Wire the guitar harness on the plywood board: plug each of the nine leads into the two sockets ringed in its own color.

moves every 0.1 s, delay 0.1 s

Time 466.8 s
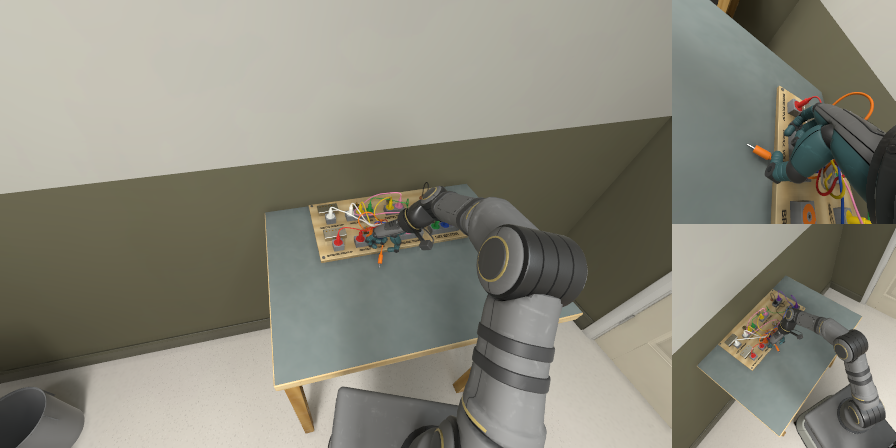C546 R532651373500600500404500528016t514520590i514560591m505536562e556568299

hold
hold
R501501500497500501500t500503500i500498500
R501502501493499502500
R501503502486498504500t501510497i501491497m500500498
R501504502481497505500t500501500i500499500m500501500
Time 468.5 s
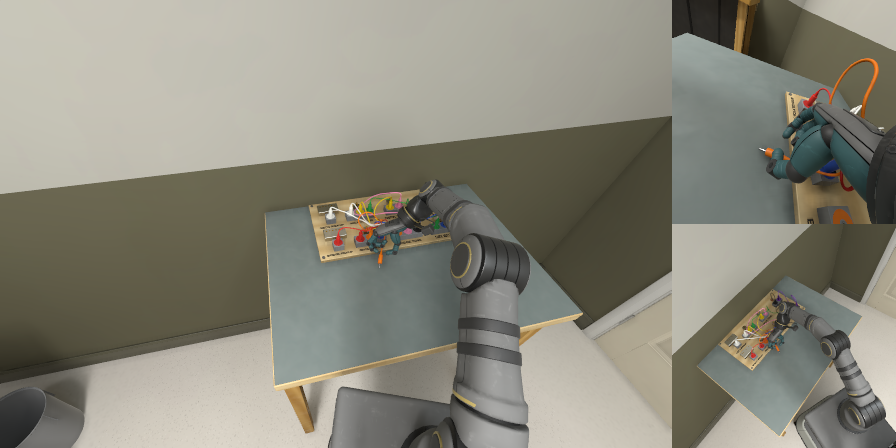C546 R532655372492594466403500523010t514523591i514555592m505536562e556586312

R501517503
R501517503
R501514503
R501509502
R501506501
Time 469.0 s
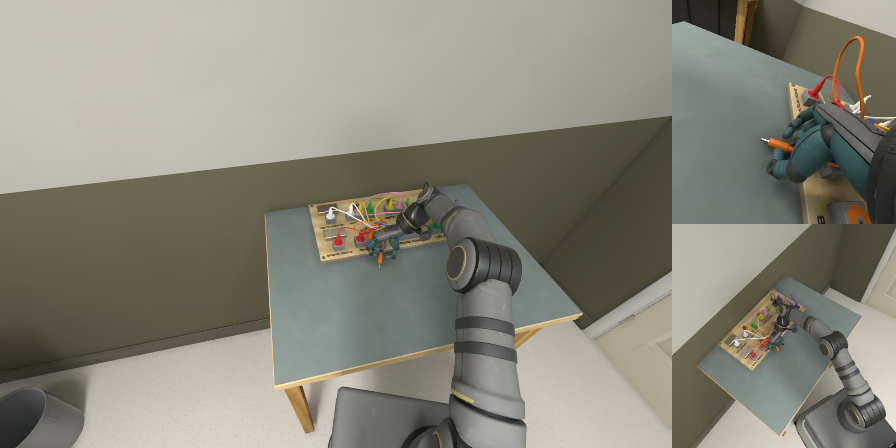C546 R532661374492594466403500523010t514523591i514555592m505536562e556590314

R500503500
hold
R500500500
hold
hold
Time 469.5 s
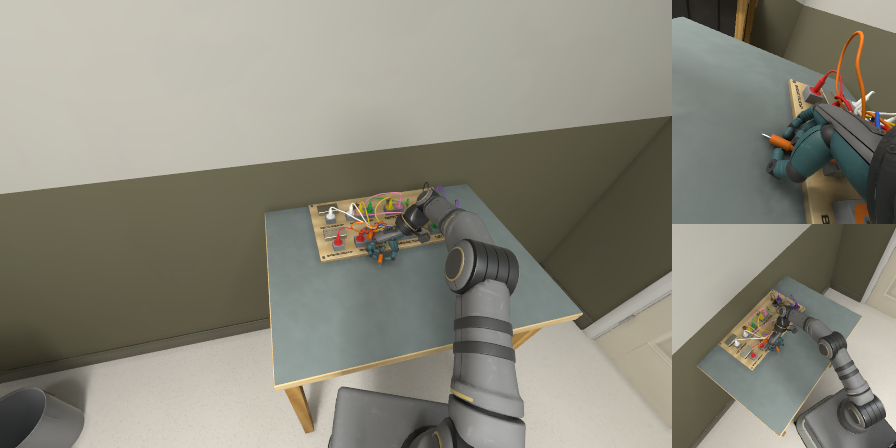C546 R532663374492594466403500523010t514523591i514555592m505536562e556591314

hold
Rt500504500i500497500
Rt500505500i500495500
hold
Ri501495500
Ri501495500
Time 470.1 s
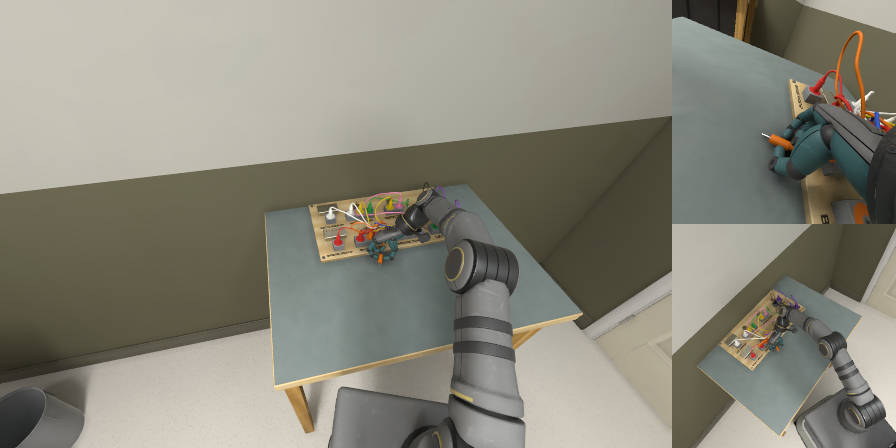C546 R532663374492594466403500523004t514528591i515551592m505536562e556592314

Rt500501500i501495500
Rt500499499i500498499
Rt501504496i501495496m500500498
Rt501509494i501492494m500500497
hold
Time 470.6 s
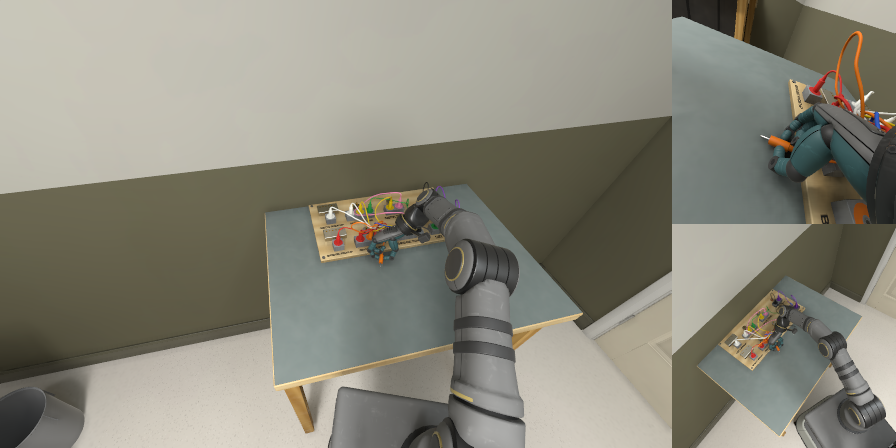C546 R532663374492594466403500523003t514527590i516548592m505536562e556592314

Rt501510496i502491496m500500497
R501497499m500500497
R500494499
R500489498i500490495m500500497
R500484497
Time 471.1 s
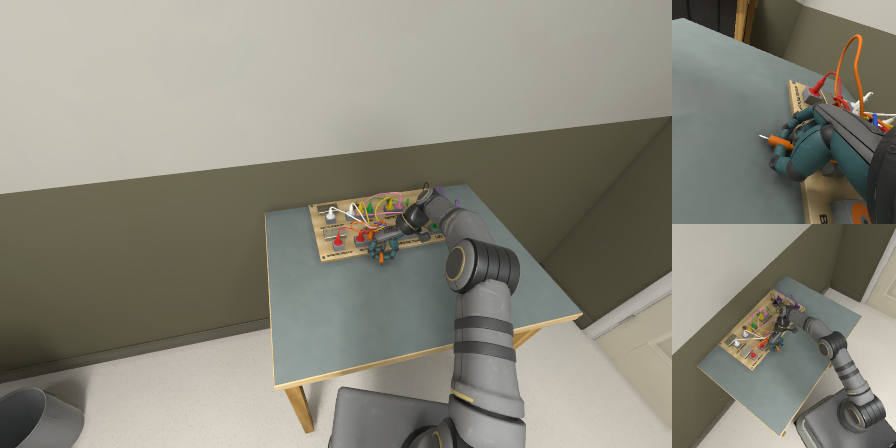C546 R532662374492594466403500523001t515528590i518548592m505537557e556591314

R500480496
R500479496t501511495i502489494m500500498
R500485497
hold
Rm500501499
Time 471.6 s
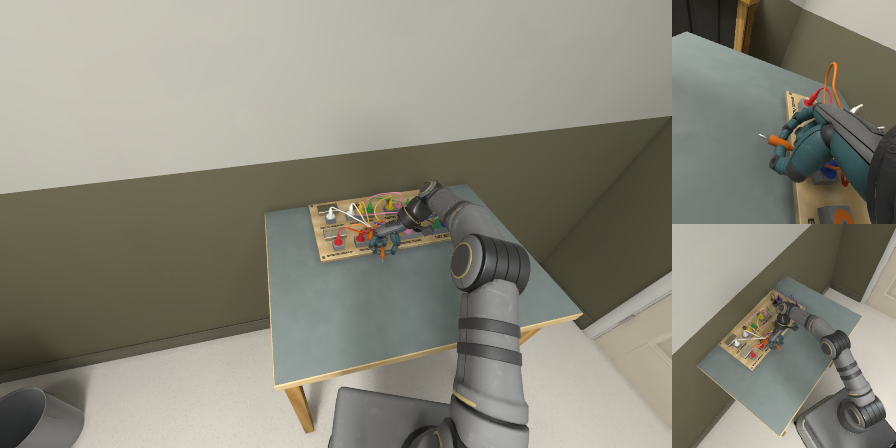C546 R532655372492594466403500523001t514528590i518547592m505537554e556586312

hold
hold
hold
hold
hold
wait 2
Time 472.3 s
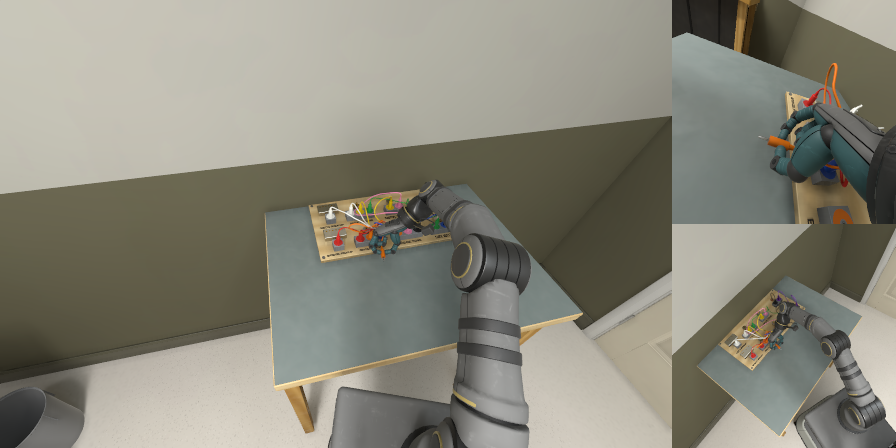C546 R532655372492594466403500523001t513528590i518547592m505538553e556586312

R502498500501502497500
R505497501503505492500
R508494503507509483500
R509493504511513475500
R510492505516515470500
R510493505520515468500
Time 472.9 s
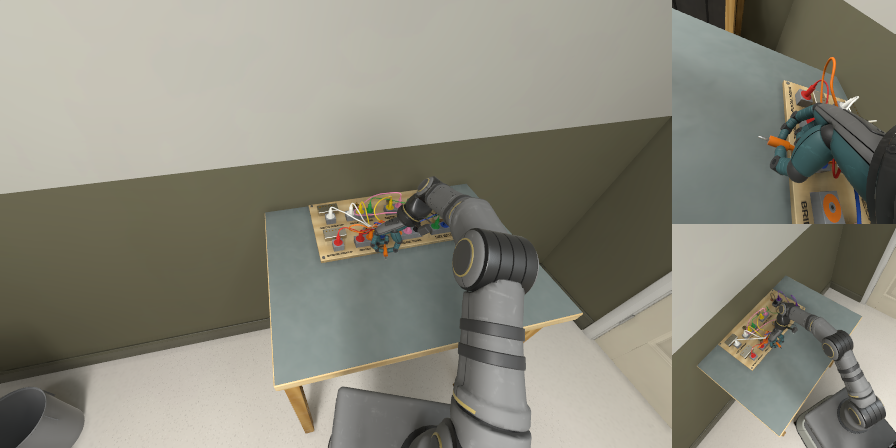C546 R534654373502596471405511530001t513528590i518547592m505538553e553577308

R511493505524513469500
R510493504527510471500
R509492504531506475500
R508493504533502478500
R507494505533498483500
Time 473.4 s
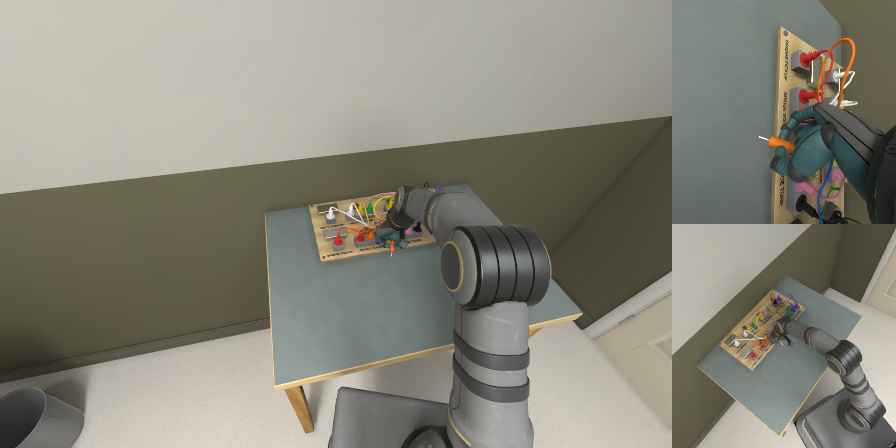C546 R541651377546589502428537559001t513528590i518547592m505538553e540561294

R507495505532494487500
R507495504530491492500
R507495504529489496500
R509495505528486499500
R510496506527484502500
